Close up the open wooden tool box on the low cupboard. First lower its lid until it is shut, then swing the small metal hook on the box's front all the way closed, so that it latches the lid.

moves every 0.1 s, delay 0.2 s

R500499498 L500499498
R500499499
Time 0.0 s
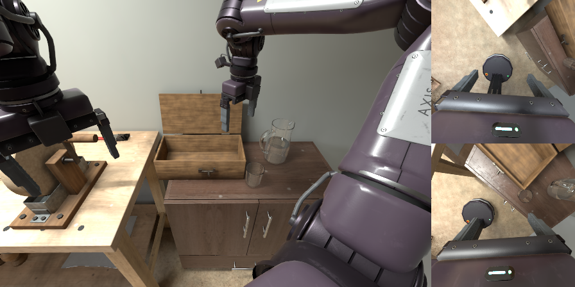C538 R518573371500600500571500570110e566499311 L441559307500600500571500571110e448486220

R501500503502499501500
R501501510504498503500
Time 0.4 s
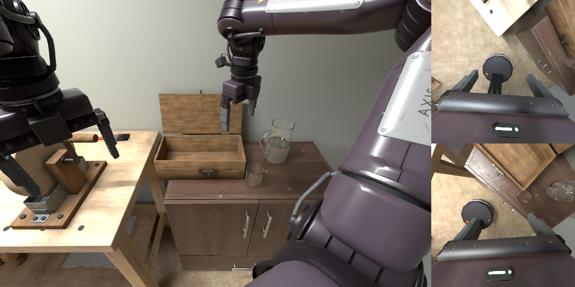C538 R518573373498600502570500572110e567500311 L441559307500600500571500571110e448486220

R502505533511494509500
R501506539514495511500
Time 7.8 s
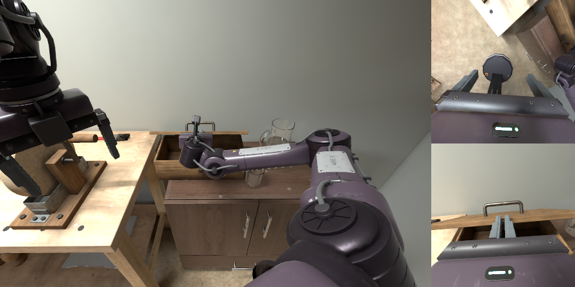C538 R484605403501529596600501499007e569571337 L441559307500600500571500571110e448486219

R499534486498501500500
R499533489498500499500
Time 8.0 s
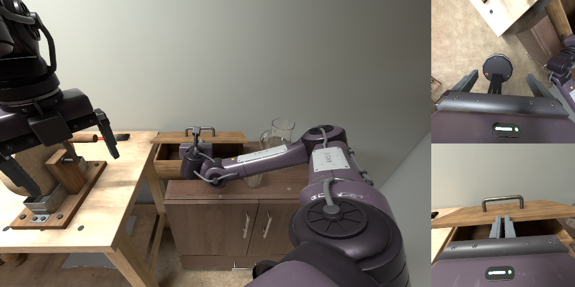C538 R484614399500531595600500500007e566569338 L441559307500600500571500571110e448486219

R499527492
R499519494499501500500
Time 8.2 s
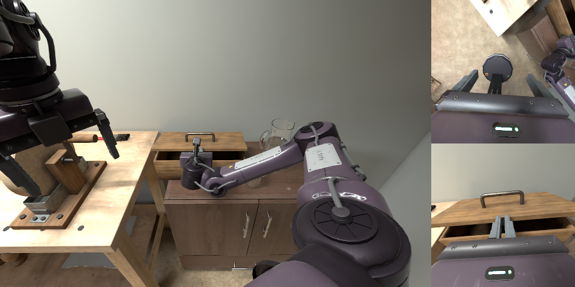C538 R484622396500532595600501500006e563569340 L441559307500600500571500571110e448486220

R498512495
R498508496
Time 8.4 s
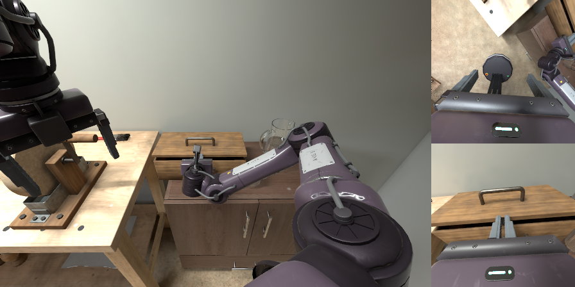C538 R484629395500533594600499500007e560570341 L441559307500600500571500571110e448486219

R498504496
hold
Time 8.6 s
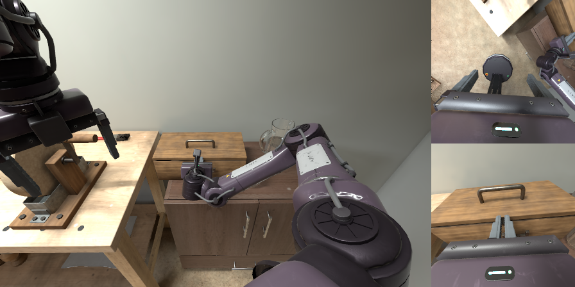C538 R484633394501534594600500499007e558572341 L441559307500600500571500571110e448486219

hold
R498501496
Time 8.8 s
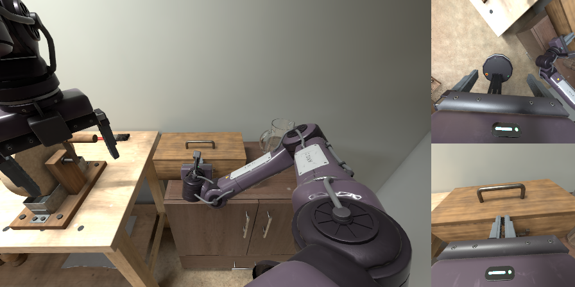C538 R484633395501534594600500499006e558572341 L441559307500600500571500571110e447486219

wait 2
R498501496499499500523
hold
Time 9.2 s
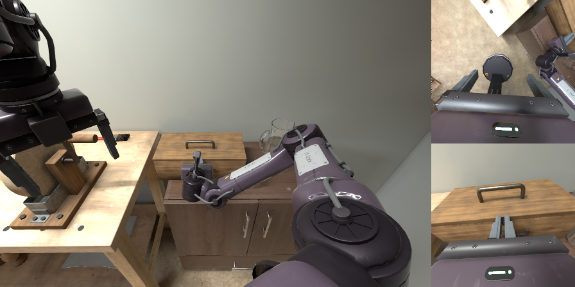C538 R484633395501533594600500499006e558572341 L441559307500600500571500571110e447486220

hold
hold
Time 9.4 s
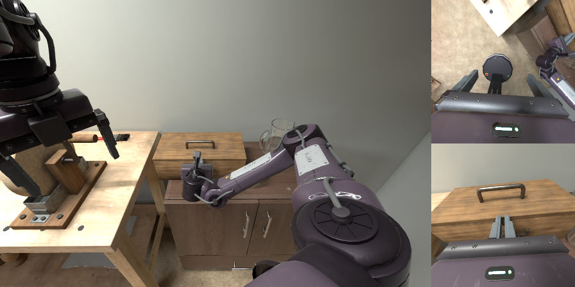C538 R484633395501534594600500499006e558572341 L441559307500600500571500571110e447486220

hold
hold
